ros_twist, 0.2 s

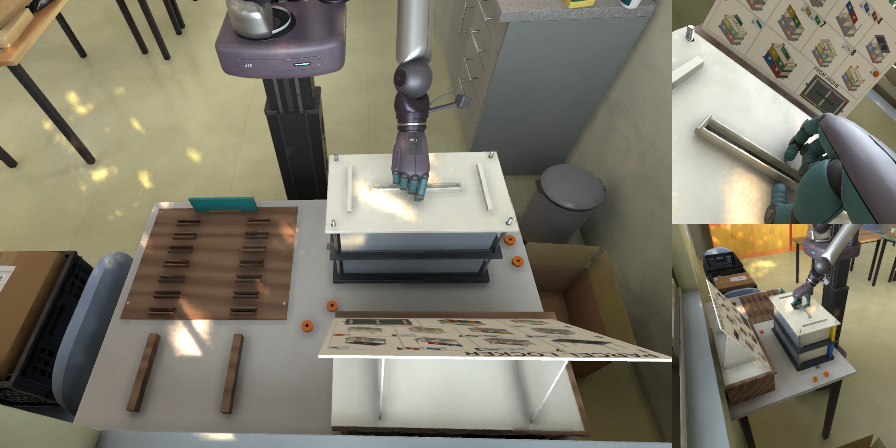R 354 336 235, 4 2 -100, 100 -2 4, 17, tips 17 24 107, 17 67 109, 6 45 65, -10 42 58, -22 41 52. Base. Camera 921 216 917, -57 -7 -82, -3 100 -6

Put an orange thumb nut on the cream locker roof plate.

twist: {linear: {x: -0.001, y: 0.001, z: 0.003}, angular: {x: 0.00, y: 0.00, z: 0.00}}
gripper: {position: 0.016}
thumb: {thumb_x: 0.000, thumb_y: 0.008, thumb_z: -0.005}
index: {index_x: 0.000, index_y: -0.005, index_z: -0.003}
middle: {middle_x: 0.000, middle_y: 0.001, middle_z: 0.018}
ring: {ring_x: 0.000, ring_y: -0.003, ring_z: 0.017}
little: {little_x: 0.005, little_y: -0.005, little_z: 0.016}
cmd_vel: {linear: {x: 0.000, y: 0.000}, angular: {z: 0.00}}
